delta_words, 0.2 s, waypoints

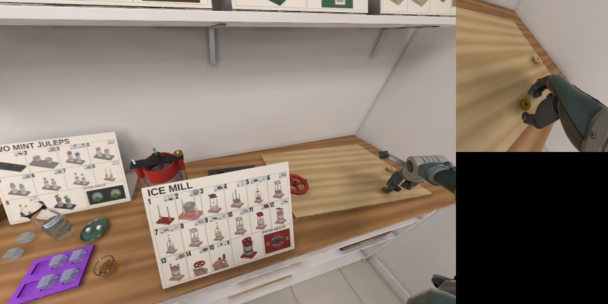R 707 529 435, 0 100 0, 79 0 61, 42, tips 15 18 124, 23 75 125, 6 75 125, -10 40 66, -22 39 59. Base. Head -14 37. Camera 573, 0 61 79, 100 0 0

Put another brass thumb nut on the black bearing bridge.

R down 14 away 2 tipaway 0 open 1t501501500i501500500r500500500l500500499
